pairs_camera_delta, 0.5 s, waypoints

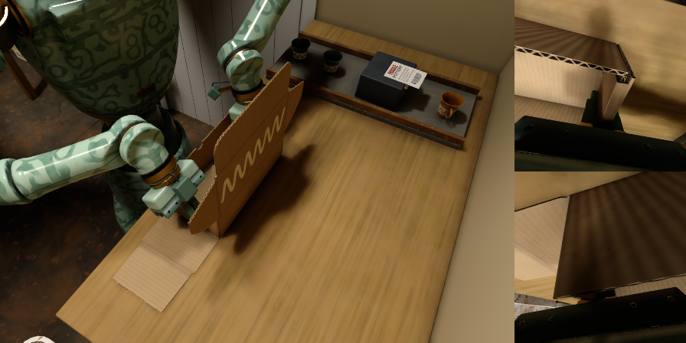R -110 101 713, 48 74 47, 54 -67 50, 2. L 10 -80 855, 21 68 70, 52 -69 51, 10. Base. Camera 669, 0 -59 -81

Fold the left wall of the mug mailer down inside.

R: position x=+1 y=+4 z=+5 rotation rx=-0.3 ry=-0.3 rz=-0.1 grip=-2 | L: position x=+1 y=+12 z=+16 rotation rx=+0.1 ry=-0.2 rz=+0.2 grip=-1 | base forward=+0 left=+0 turn_left=+0.0
